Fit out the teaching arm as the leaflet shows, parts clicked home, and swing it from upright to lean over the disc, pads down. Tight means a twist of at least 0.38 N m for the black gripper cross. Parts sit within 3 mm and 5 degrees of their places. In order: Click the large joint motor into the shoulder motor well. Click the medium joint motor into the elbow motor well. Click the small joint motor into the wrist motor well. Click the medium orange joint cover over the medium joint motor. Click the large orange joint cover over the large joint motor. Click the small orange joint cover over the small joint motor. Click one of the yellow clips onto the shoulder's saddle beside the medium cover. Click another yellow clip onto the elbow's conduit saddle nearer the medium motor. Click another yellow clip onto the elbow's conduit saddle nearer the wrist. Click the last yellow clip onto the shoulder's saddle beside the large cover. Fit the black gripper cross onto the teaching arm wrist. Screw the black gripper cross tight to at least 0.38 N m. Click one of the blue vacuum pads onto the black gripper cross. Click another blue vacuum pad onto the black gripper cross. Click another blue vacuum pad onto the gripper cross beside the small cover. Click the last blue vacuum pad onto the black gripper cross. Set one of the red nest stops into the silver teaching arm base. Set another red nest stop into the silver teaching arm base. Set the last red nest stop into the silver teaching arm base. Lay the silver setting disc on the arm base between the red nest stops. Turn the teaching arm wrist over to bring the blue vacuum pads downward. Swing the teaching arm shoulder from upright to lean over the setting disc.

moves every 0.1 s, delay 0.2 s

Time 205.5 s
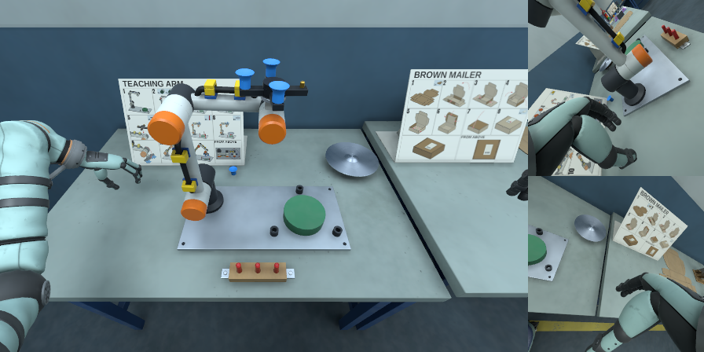C546 R587556290481594472553534578081t513490603i518589604m503590605e617502216 L408607344504600508409507458040t513487604i517434605m503435606e399595270 E500536

hold
L500498499
hold
B500501497
B501503487
B503507472
B505511459
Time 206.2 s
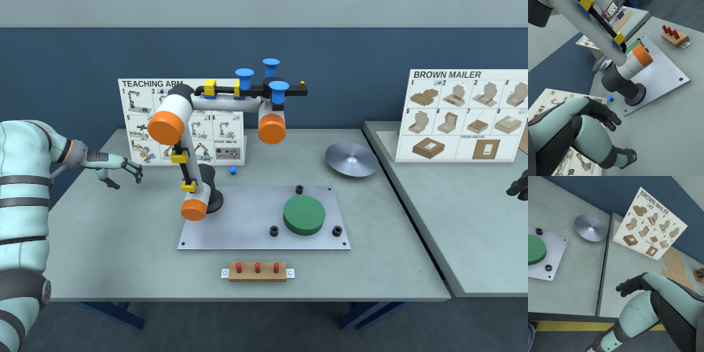C546 R587556290481594472553534578081t513490603i518589604m503590605e617502216 L408606345504600508409507458040t513487604i517434605m503435606e399595271 E500536

B506513448
B506515439
B507517433
B508518429
B508518429
